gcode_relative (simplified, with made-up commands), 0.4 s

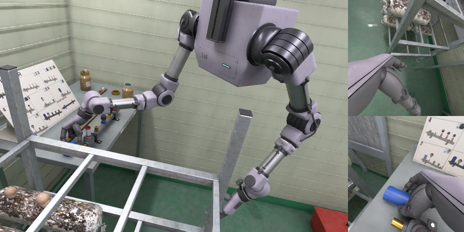R 552 -292 906, 9 45 -89, 79 -58 -21, 35, tips 15 21 124, 23 71 125, 5 70 126, -11 40 63, -27 38 57. L 49 136 758, 29 -85 -44, -56 -52 64, 96, tips 15 12 123, 26 -105 124, 5 -106 125, -16 -106 122, -40 -102 103. Base. Camera 635 586 1546, -50 -72 -48, -85 51 13

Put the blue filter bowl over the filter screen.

T1 G91 G1 X-0.2 Y0.3 Z41.6 A0.0 B0.0 C0.0 S19.7
T1 M100 (ring) -0.1 0.1 -3.2
T1 M100 (little) -0.1 0.0 -2.5
